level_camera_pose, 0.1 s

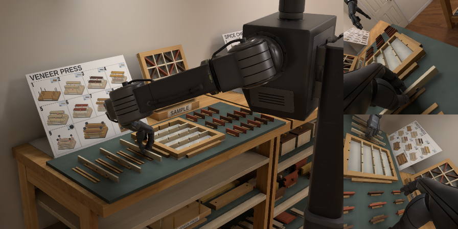R 238 542 1757, 0 100 0, -100 0 2, 81, tips 13 -11 103, 20 89 104, 5 90 105, -9 33 56, -18 32 50. L -88 665 1447, 0 100 0, -72 0 -69, 3, tips 12 -32 105, 18 -47 105, 3 -47 104, -8 -34 56, -18 -33 50. Base. Camera 705, 0 35 94, 100 0 0
R560635689500600500400500502081t500500500i500500500m500500500r500500500l500500500 L478666612500600500428500431003t500500500i500500500m500500500r500500500l500500500 B500500500

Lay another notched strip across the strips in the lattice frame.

L480661614500600500428500431000t500492498i500504499m500503498
